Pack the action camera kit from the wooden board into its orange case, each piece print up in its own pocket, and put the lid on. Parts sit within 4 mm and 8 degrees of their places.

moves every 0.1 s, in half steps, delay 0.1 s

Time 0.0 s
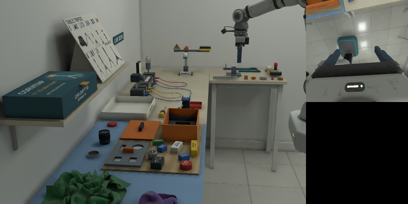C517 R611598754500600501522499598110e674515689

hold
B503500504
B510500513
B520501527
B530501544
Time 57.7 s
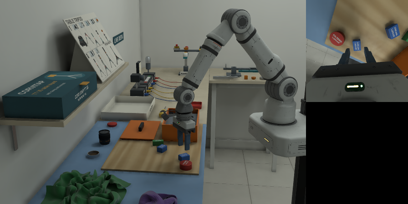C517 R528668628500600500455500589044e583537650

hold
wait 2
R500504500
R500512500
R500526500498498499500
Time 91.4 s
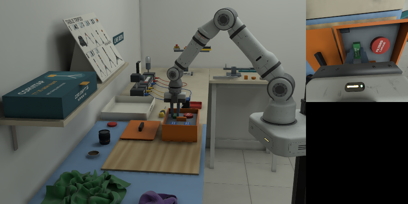C517 R524666725499600500599501485019e582538700

R500500500
hold
R500496500
R500488500
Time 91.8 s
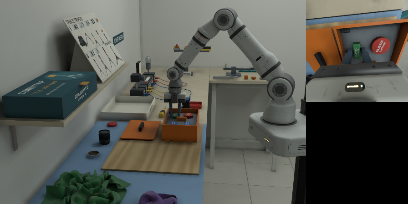C517 R524666725499600500599501485030e582538700

R500478500
R491464498
R477454496
R448456489
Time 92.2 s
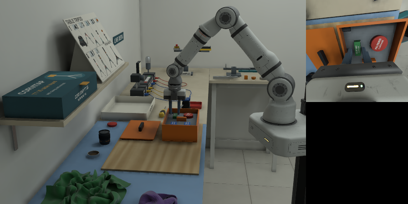C517 R522660724499600500599501485030e584537699

R424466484
R404482480
R396494479
R395506478
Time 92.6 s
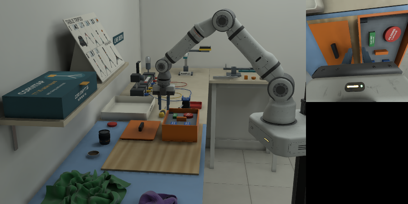C517 R506654721499600500599501485030e580539696

R396514479
R404526480
R414536483
R440544487
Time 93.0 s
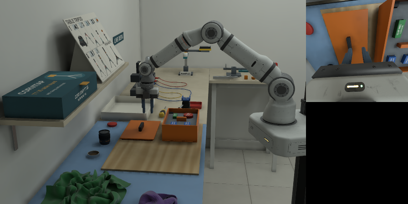C517 R486658717499600500599501485030e567552695

R464546493
R484538497
R496526499
R500512500
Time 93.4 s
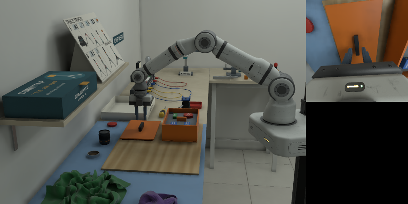C517 R479666716499600500599501485030e559563695

hold
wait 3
R500504500
R500512500
R500524500498500499500
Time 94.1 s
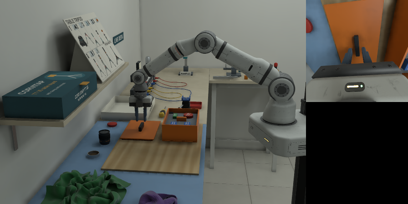C517 R479668716499600500599501485030e559564695

R500534500
R500538500
R500536500
R500526500
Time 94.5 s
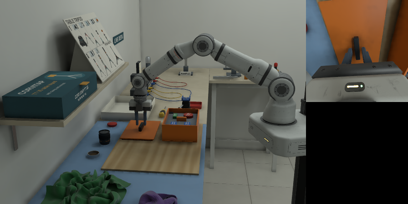C517 R479673716499600500599500485030e557567696

R500514500
R502506501
hold
hold
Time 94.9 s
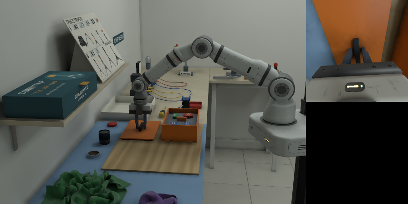C517 R479678716499600500599501485030e556570696

hold
R500500500501500498470
hold
hold
R501498498
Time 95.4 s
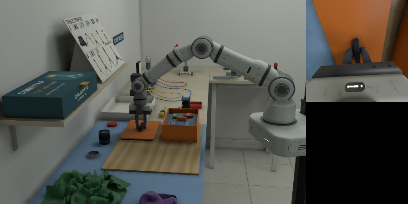C517 R479678716500600500599500485024e556570696

hold
hold
R500496500
R500488500
R500474500
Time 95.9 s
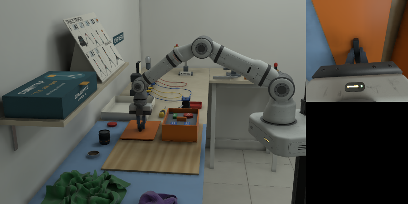C517 R479678716500600500599500485015e556570696

R500448500499500502500
R502424501
R507408501
R520406499
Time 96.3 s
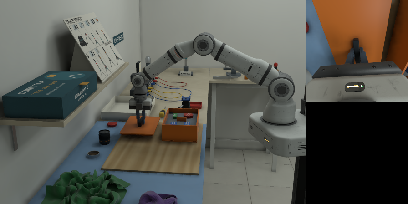C517 R479669716500600500599500485015e558565696

R549420495
R582436492
R604456490
R612472487
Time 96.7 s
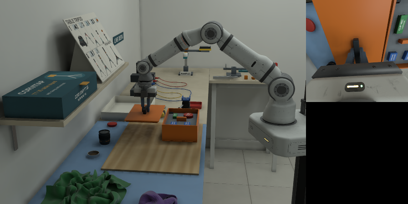C517 R486654715499600500599501485015e568550694

R615488486
R617494488
R615498489
R607498490
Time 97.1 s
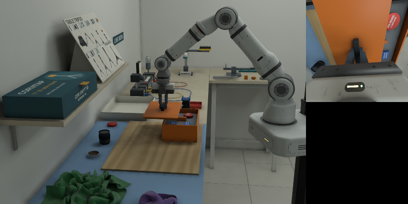C517 R508650712499600500599501485015e583535691

R589502490
R568506492
R538512496
R514516499
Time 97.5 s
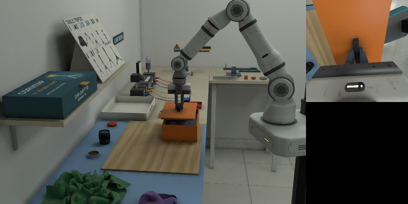C517 R530650710499600500599501485015e594527689

R500512500
hold
hold
hold
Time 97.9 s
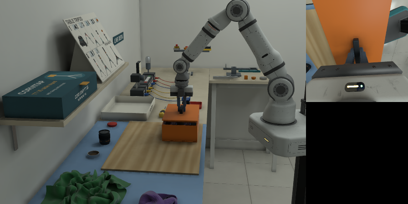C517 R531653710500600500599500485015e594528690

hold
R500506500
R501512498
R501516498502500501500
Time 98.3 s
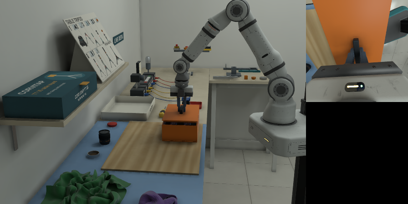C517 R531653710500600500599500485015e594528690

R500512500
R500510500
R500508500
R500508500
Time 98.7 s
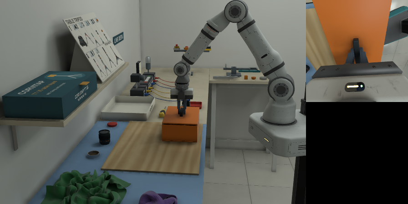C517 R531657710499600500599501485015e592529690

R500506500
hold
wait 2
R500502500499500502540
R500500500499500502540
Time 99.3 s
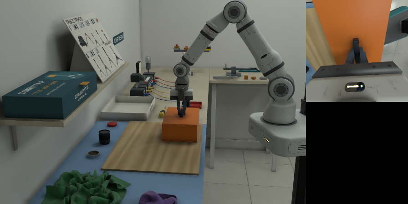C517 R531658710499600500599501485015e591530690

R500500500500500500540
R500498500500500500540
R500490500499500502540
R500480500499500502535
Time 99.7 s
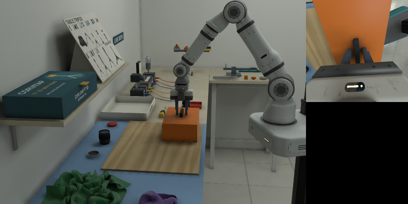C517 R531657710500600500599500485039e591530690

R500462500
R501442498
R512424495
R528414492
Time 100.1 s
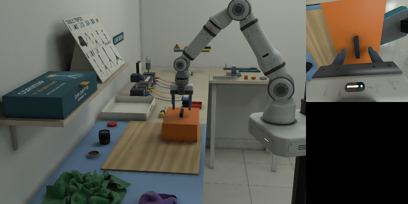C517 R531649709499600500599501485070e595527689

R546422487
R557436483
R558458482
R551476484
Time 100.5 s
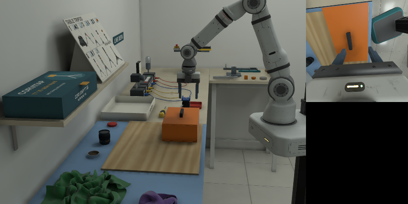C517 R541634707499600500599501485070e610519684

R537490487
R524496494
R511500496
hold
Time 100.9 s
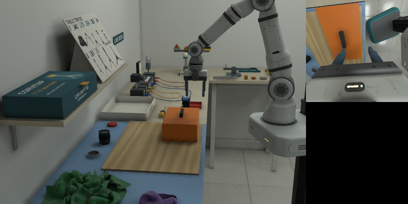C517 R548632704499600500599501485070e619517681

R500500500
hold
hold
hold
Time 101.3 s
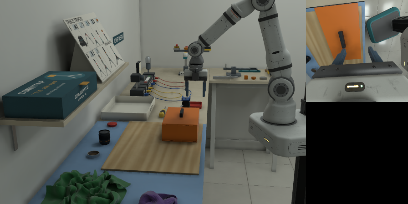C517 R548632704499600500599501485070e619516681

hold
hold
hold
hold
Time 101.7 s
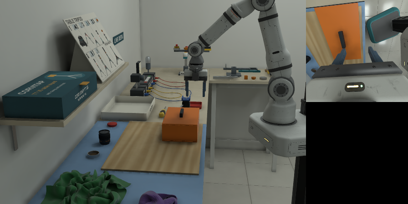C517 R548632704499600500599501485070e619516681

done
